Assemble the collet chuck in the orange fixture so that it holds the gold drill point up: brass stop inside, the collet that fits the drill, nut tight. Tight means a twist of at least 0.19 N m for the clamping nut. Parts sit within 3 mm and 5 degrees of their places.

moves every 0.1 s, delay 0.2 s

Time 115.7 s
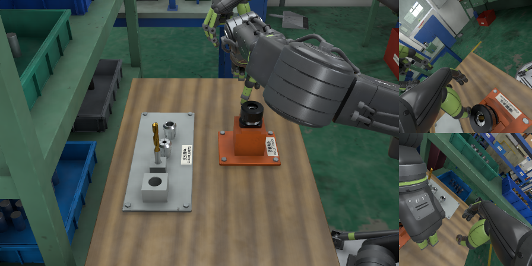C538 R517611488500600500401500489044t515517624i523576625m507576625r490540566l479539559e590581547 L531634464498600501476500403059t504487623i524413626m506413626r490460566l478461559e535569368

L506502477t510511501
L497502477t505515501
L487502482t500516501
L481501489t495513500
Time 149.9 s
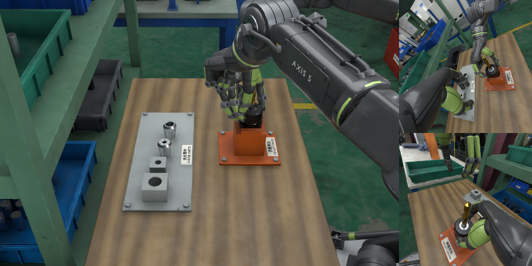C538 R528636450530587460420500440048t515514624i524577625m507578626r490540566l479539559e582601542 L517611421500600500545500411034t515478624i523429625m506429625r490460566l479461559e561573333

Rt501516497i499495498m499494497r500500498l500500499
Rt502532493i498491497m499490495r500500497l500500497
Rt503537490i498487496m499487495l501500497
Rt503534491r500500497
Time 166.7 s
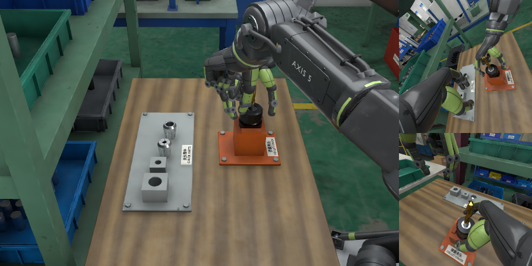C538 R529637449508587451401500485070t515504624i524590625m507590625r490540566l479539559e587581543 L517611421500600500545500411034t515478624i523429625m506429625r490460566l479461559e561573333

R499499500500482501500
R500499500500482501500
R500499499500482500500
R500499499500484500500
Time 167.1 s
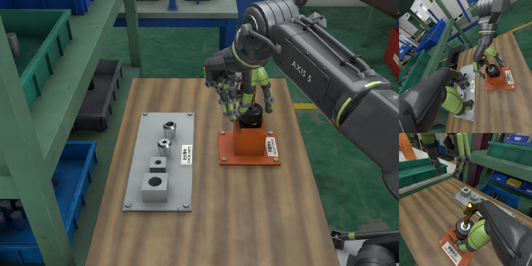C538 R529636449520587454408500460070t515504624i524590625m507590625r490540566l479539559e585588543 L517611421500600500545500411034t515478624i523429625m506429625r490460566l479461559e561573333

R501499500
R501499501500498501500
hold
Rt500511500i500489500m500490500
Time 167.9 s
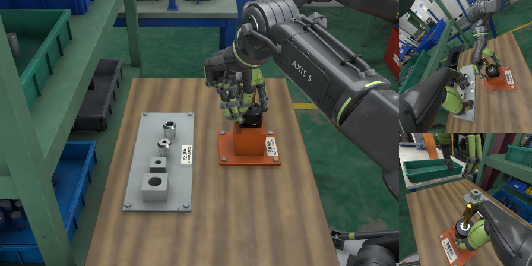C538 R529636449529587460419500442054t515513624i524581625m507582625r490540566l479539559e582596542 L517611421500600500545500411034t515478624i523429625m506429625r490460566l479461559e561573333

Rt500499500m500492500
Rt501511498i499499499m499496498r500500499
Rt502527495i499495498m499493496r500500497l500500498
R503499501t503538490i498490497m499488495
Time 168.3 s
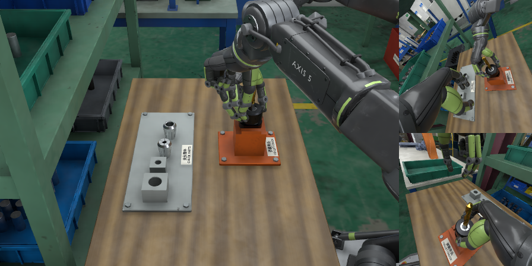C538 R528636449528587460419500442044t515512625i524570626m507572626r490540566l479539559e582596542 L517611421500600500545500411034t515478624i523429625m506429625r490460566l479461559e561573333

Rt503535491i498488497m500486495r500500497l501500497
Rt503535490i498484496m500481494r500500497
Rl501501498
Rr500500497l500500498
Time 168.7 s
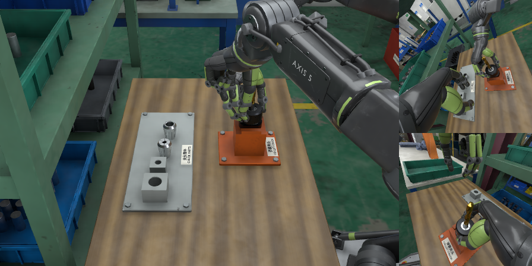C538 R529636449528587460419500442041t515517624i523571625m506574625r490540563l479539557e582596542 L517611421500600500545500411034t515478624i523429625m506429625r490460566l479461559e561573333

Rm499482494l500500498
Rr500500497l500500498
hold
Rr500501498l500501498
R501499501500503500500
R501499501500510500500e505483503
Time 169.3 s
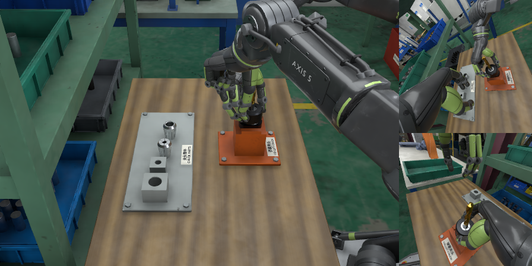C538 R529636449529587460419500442040t515516624i524570625m506573625r491540558l479540553e582596542 L517611421500600500545500411034t515478624i523429625m506429625r490460566l479461559e561573333

R502499502500516500500r499501499l500501499
R503499502500518500500
R502500502500517500500
R501499501500499500500t510534490m499479492r500502499
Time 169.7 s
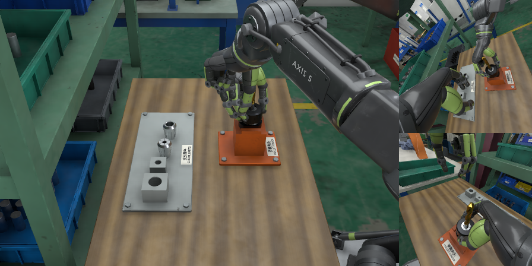C538 R529636449522587456410500456040t510517624i524571625m507575626r490541557l478541551e584590543 L517611420500600500545500411034t515478624i523429625m506429625r490460566l479461559e561573333

hold
hold
Rt503532490
hold
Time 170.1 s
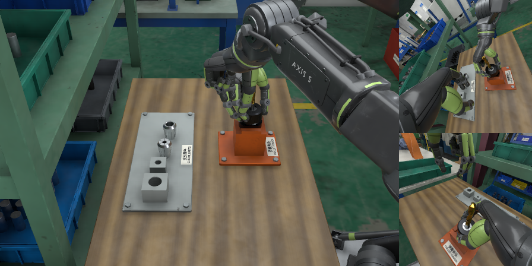C538 R529636448521587455410500457037t516519624i524569625m507574625r490543556l478541551e585587543 L517611420500600500545500411034t515478624i523429625m506429625r490460566l479461559e561573333

hold
R501498503500503500500
R501498503500505500500
R501498503500506500500
R501498503500507500500
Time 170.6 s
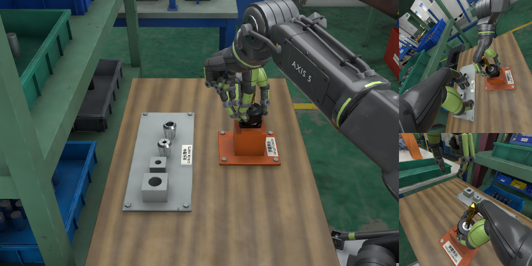C538 R529636448520587455409500459037t516519624i524569625m507575625r490543556l478541551e585586543 L517611420500600500545500411034t515478624i523429625m506429625r490460566l479461559e561573333

R502498504500508500500
R502499504501508499500
R501499504501508499500
R501499505500508500500t504530491m498478492
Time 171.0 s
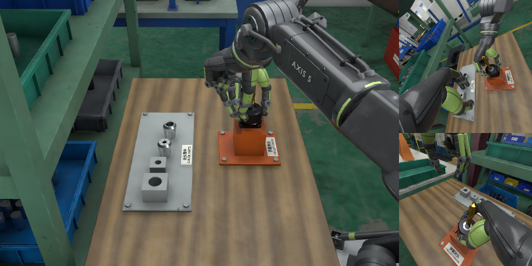C538 R529636448516587453405499468037t515520624i524569625m507575626r490543556l478541551e586582542 L517611420500600500545500411034t515478624i523429625m506429625r490460566l479461559e561573333

R501499505500507500500
R501499501500499500500
hold
R501499502500500500500
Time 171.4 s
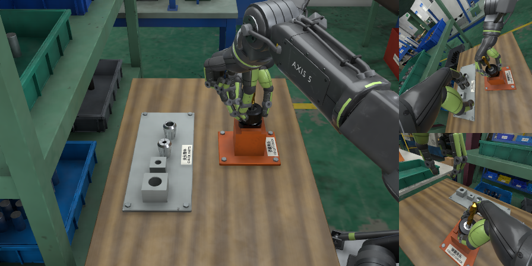C538 R529636448512586451403500476036t513521624i524568625m507576626r490543556l478541551e587578541 L517611420500600500545500411034t515478624i523429625m506429625r490460566l479461559e561573333

hold
hold
R501499500500500500500
hold
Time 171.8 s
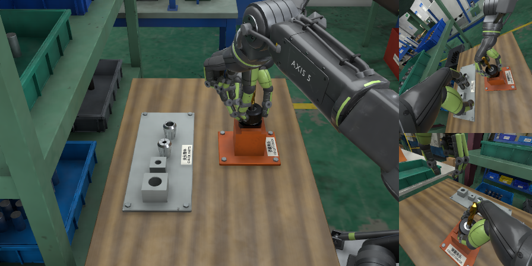C538 R529636447513586451404499474036t514521624i524568625m506576626r490543556l478541551e586579541 L517611421500600500545500411034t515478624i523429625m506429625r490460566l479461559e561573333

hold
hold
Rt506528492i499489497m499479492
R501499502t503514497i499495499m500489497
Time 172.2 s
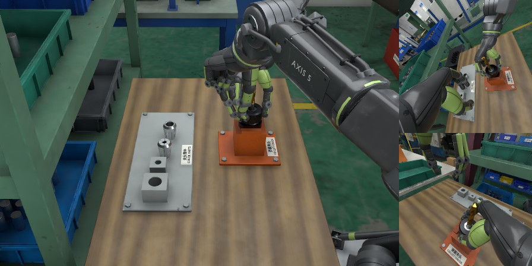C538 R529636447513586451404499473035t513521624i523567625m506575625r490543556l478541551e586579541 L517611421500600500545500411034t515478624i523429625m506429625r490460566l479461559e561573333

R501499503500501500500t500499500i500501500m500500501
Rt497495500i500504500m500503500
R501498504t496493500i500506500m500505500
Rt497488500i500515500m500512499r500498502l500499501
Rt499480500i500525500m500521499r500499504l500499503
